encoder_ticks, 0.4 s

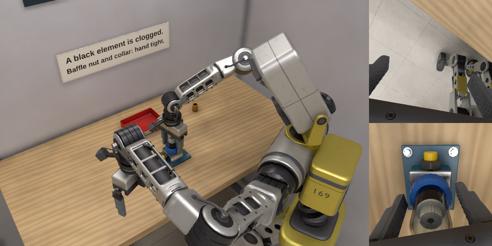R joints 114 -2 -130 71 -50 64 154, 492 13 68, 0 0 -100, 99 -16 0, 68. L joints -5 118 21 104 121 -96 22, 354 391 255, 0 0 -100, 0 -100 0, 110. Torso joints 367. Base. Camera -87 854 1047, 40 -65 -65, -85 -53 1
3346,2023,569,2856,1481,2777,3800,68,1987,3391,2282,3229,3421,956,2297,110,367,0,0,2048

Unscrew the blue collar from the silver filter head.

3343,2020,565,2851,1488,2778,3820,43,1986,3392,2282,3228,3421,957,2297,110,367,0,0,2048
